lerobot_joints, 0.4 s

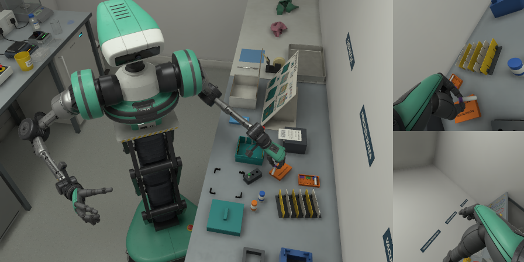R joints -28 55 6 123 38 19 95, 433 -221 392, 42 90 14, 86 -44 26, 96, tips 15 -12 123, 21 106 124, 4 106 125, -13 107 122, -28 104 102. L joints -32 22 30 116 6 -63 26, 279 532 92, -9 18 -98, -77 -63 -4, 1, tips 15 -35 124, 16 -58 126, 7 -44 68, -10 -41 61, -21 -41 55. Torso joints 443. Base. Camera 1136 -78 1329, -69 19 -70, 30 95 -4
{"right_j1.pos": -28.0, "right_j2.pos": 55.2, "right_j3.pos": 5.6, "right_j4.pos": 123.5, "right_j5.pos": 37.9, "right_j6.pos": 19.0, "right_j7.pos": 95.4, "right_grip.pos": 100, "right_thumb_x.pos": 14.9, "right_thumb_y.pos": -12.0, "right_thumb_z.pos": 123.1, "right_index_x.pos": 21.1, "right_index_y.pos": 105.6, "right_index_z.pos": 124.2, "right_middle_x.pos": 3.9, "right_middle_y.pos": 106.3, "right_middle_z.pos": 125.3, "right_ring_x.pos": -12.5, "right_ring_y.pos": 106.7, "right_ring_z.pos": 121.6, "right_little_x.pos": -28.1, "right_little_y.pos": 104.4, "right_little_z.pos": 102.2, "left_j1.pos": -31.7, "left_j2.pos": 21.6, "left_j3.pos": 30.3, "left_j4.pos": 116.1, "left_j5.pos": 5.8, "left_j6.pos": -62.9, "left_j7.pos": 26.2, "left_grip.pos": 1, "left_thumb_x.pos": 15.0, "left_thumb_y.pos": -35.4, "left_thumb_z.pos": 124.2, "left_index_x.pos": 16.0, "left_index_y.pos": -58.3, "left_index_z.pos": 126.0, "left_middle_x.pos": 6.5, "left_middle_y.pos": -44.4, "left_middle_z.pos": 68.4, "left_ring_x.pos": -9.7, "left_ring_y.pos": -40.8, "left_ring_z.pos": 61.0, "left_little_x.pos": -21.5, "left_little_y.pos": -40.5, "left_little_z.pos": 55.4, "t1.pos": 443.5, "forward.pos": 0.0, "left.pos": 0.0, "turn_left.pos": 0.0}

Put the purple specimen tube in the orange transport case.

{"right_j1.pos": -28.0, "right_j2.pos": 55.2, "right_j3.pos": 5.6, "right_j4.pos": 123.4, "right_j5.pos": 37.9, "right_j6.pos": 19.0, "right_j7.pos": 95.4, "right_grip.pos": 100, "right_thumb_x.pos": 14.9, "right_thumb_y.pos": -12.0, "right_thumb_z.pos": 123.1, "right_index_x.pos": 21.1, "right_index_y.pos": 105.6, "right_index_z.pos": 124.3, "right_middle_x.pos": 3.9, "right_middle_y.pos": 106.3, "right_middle_z.pos": 125.3, "right_ring_x.pos": -12.6, "right_ring_y.pos": 106.7, "right_ring_z.pos": 121.6, "right_little_x.pos": -28.1, "right_little_y.pos": 104.3, "right_little_z.pos": 102.2, "left_j1.pos": -23.6, "left_j2.pos": 24.5, "left_j3.pos": 40.8, "left_j4.pos": 98.4, "left_j5.pos": 29.9, "left_j6.pos": -57.9, "left_j7.pos": 24.4, "left_grip.pos": 0, "left_thumb_x.pos": 15.1, "left_thumb_y.pos": -40.7, "left_thumb_z.pos": 123.3, "left_index_x.pos": 16.1, "left_index_y.pos": -54.1, "left_index_z.pos": 125.0, "left_middle_x.pos": 6.5, "left_middle_y.pos": -43.7, "left_middle_z.pos": 69.0, "left_ring_x.pos": -9.8, "left_ring_y.pos": -40.6, "left_ring_z.pos": 61.1, "left_little_x.pos": -21.2, "left_little_y.pos": -40.5, "left_little_z.pos": 55.3, "t1.pos": 443.5, "forward.pos": -0.1, "left.pos": 0.0, "turn_left.pos": 0.0}
